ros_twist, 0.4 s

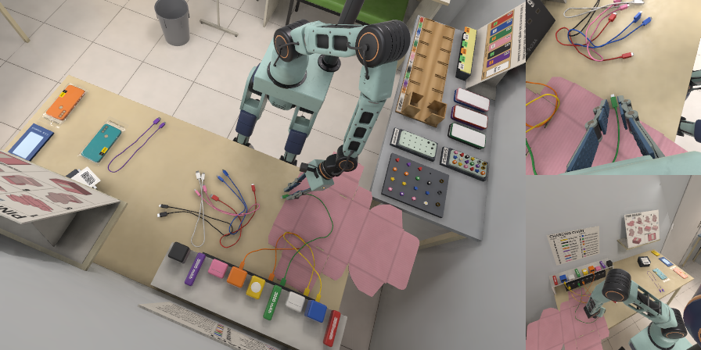R 402 174 42, 29 -41 -87, -81 -58 0, 22. Base. Camera 819 102 1105, -38 -4 -92, -34 93 10

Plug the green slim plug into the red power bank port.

twist: {linear: {x: -0.002, y: 0.002, z: -0.020}, angular: {x: 0.00, y: 0.00, z: 0.02}}
gripper: {position: 0.022}
cmd_vel: {linear: {x: 0.000, y: 0.000}, angular: {z: 0.000}}
